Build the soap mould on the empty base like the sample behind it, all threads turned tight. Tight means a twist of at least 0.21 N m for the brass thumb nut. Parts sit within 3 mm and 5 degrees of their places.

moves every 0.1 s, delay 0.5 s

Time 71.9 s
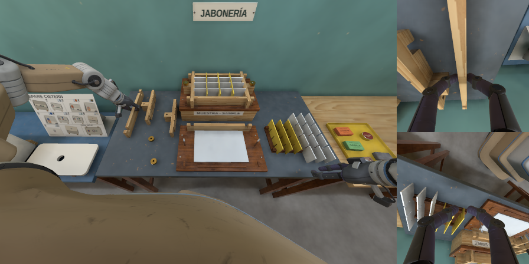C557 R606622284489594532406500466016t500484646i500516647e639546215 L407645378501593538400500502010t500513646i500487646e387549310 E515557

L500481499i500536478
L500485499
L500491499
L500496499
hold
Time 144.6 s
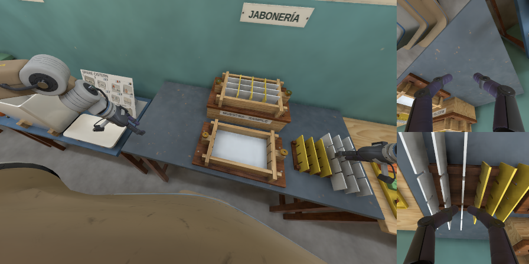C557 R647631300509595531403501526016t500484646i500516647e637552226 L432622332527594522437500577040t500529646i500472647e369540291 E515557

R499498499
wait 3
R499504498
R500509498
R500513498
R500514499
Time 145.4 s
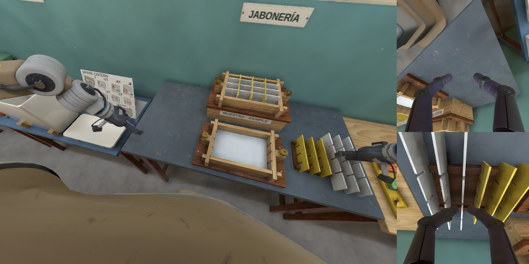C557 R647631300509595531403501526016t500484646i500516647e637552226 L432622332527594522437500577040t500529646i500472647e369540291 E515557

R499513499
R499510499500500500500
R500505498
hold
hold
Rt500504501i500494500
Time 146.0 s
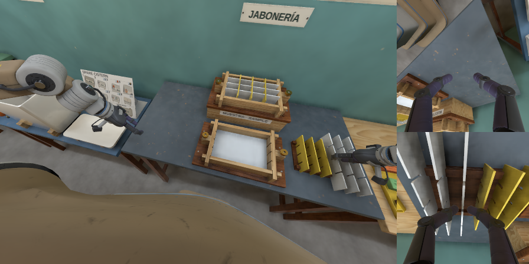C557 R647637300509595531403501526016t500484646i500516647e636554227 L432622332527594522437500577040t500529646i500472647e369540291 E515557

hold
Rt500505500i500494500
Rt500506500i500494500
Rt500506500i500494500
Rt500506500i500495500
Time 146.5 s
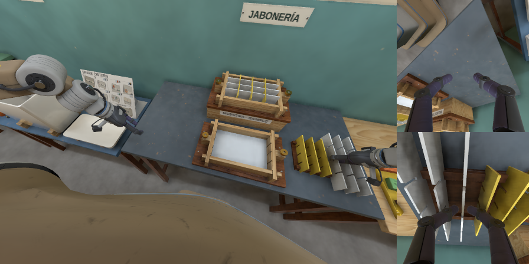C557 R647640299509595531403501526014t500484646i500515647e636555227 L432622332527594522437500577040t500529646i500472647e369540291 E515557

Rt500506497i500490495
Rt500515491i500475486
Rt500524484i500464474
Rt500526484i500463473
R499497499i500462473
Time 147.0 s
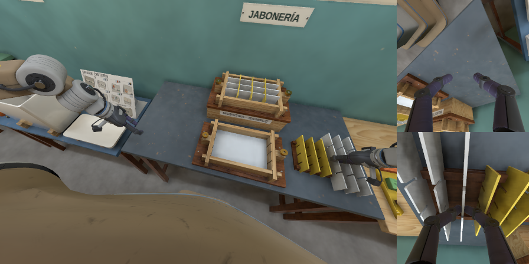C557 R647640299509595531403501526001t500491647i500509648e636555227 L432622332527594522437500577040t500529646i500472647e369540291 E515557

R499493499
R500488499
R500482500
R499479499
R499481499
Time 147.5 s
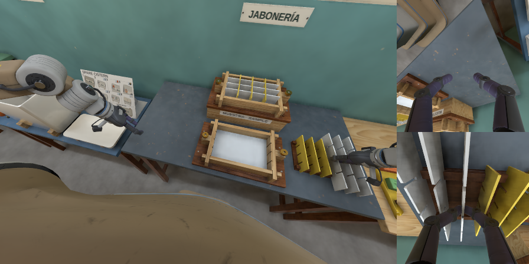C557 R647640299509595531403501526000t500493645i500507646e636555227 L432622332527594522437500577040t500529646i500472647e369540291 E515557

R500485499
R500491499
hold
hold
hold
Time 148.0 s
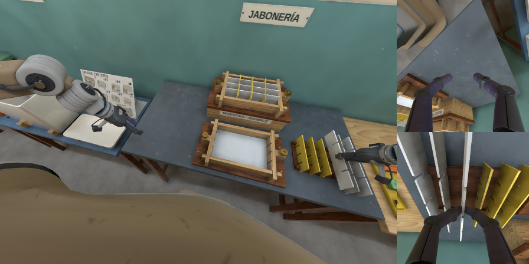C557 R647631299509595531403501526000t500493645i500507646e637552226 L432622332527594522437500577040t500529646i500472647e369540291 E515557

hold
R496492500500497500500
R492485502500494500500
R487476503499490500500
R483469504499487500500e500488507
R478464506499484501500e500484510
R475465507499482501500e499483512 Le502498503
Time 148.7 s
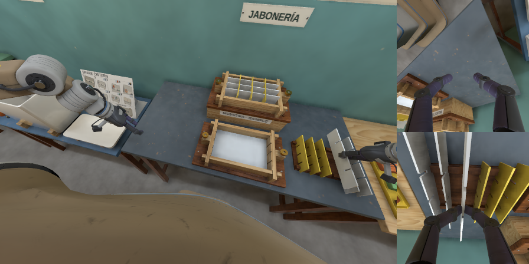C557 R647629299509595530403501525000t500493645i500507646e637551226 L432622332527594522437500577040t500529646i500472647e369540291 E515557

R471472508499482500500e498484514
R467478509499481500500e497484517
R465486509499481501500e496487518
R462490511499481501500e494486520
R461495511499482501500e493488522
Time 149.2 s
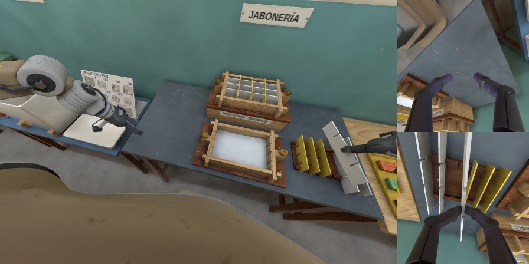C557 R638615302501595531400501503000t500493645i500507646e637544229 L432622332527594522437500577040t500529646i500472647e369540291 E515557

R460497511499482500500e491488524
R458499511499481500500e489486526
R458501511499481501500e487487527
R459503511499482501500e485492528
R457504512499481501500
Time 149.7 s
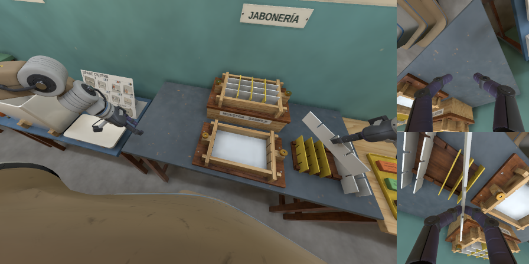C557 R619607308491596528405500468000t500493645i500507646e635537238 L432623332527594521437500577040t500529646i500472647e369540291 E515557

R458504512500482501500
R457504512500482501500
R457504511499482500500
R458504511499482500500
R457504512500481501500
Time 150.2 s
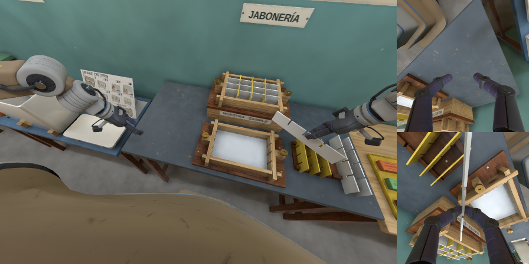C557 R597608315482596521422499438000t500493645i500507646e628532252 L432622332527594522437500577040t500529646i500472647e369540291 E515557

R458504512500482501500
R459505511500482501500
R461507511500483500500
R472513507500488500500
R483518504500493500500
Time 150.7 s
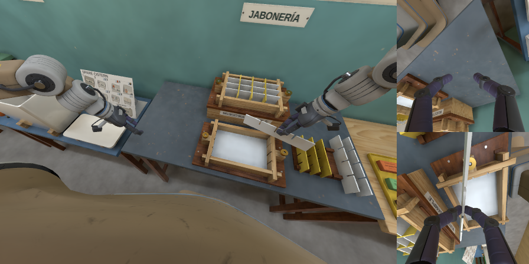C557 R574611321476596511448497415000t500493645i500507646e615532269 L432622332527594522437500577040t500529646i500472647e369540291 E515557

R494516501
R499511499501499501500
R501504498
hold
R501499498
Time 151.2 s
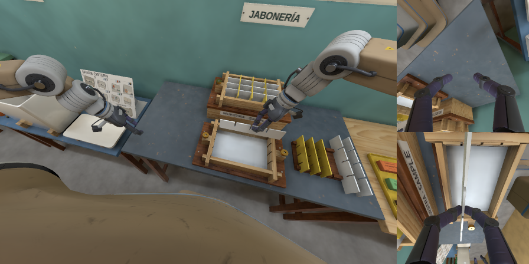C557 R555617327473596503474495404000t500493645i500507646e599535280 L432623332527594522437500577040t500529646i500472647e370540290 E515557

hold
hold
hold
hold
R502499498
